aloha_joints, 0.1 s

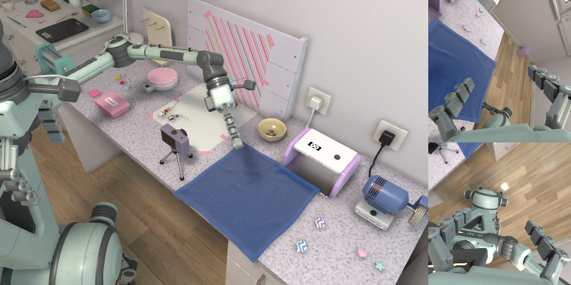R joints 161 35 -106 101 -29 107 -113, 314 -112 430, 0 0 -100, 0 -100 0, 116. L joints 94 52 -81 87 123 -58 30, 659 119 224, 28 -75 -60, -13 -65 75, 116. Torso joints 283. Camera 573 -453 834, 2 70 -72, 100 -3 0
[1.639, 0.909, -1.414, 1.526, 2.147, -1.020, 0.522, 1.00, 2.818, 0.618, -1.850, 1.762, -0.498, 1.861, -1.981, 1.00, 0.283]

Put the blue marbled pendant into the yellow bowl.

[1.733, 0.758, -1.559, 1.459, 2.105, -1.064, 0.599, 1.00, 2.818, 0.621, -1.851, 1.769, -0.498, 1.857, -1.979, 1.00, 0.285]
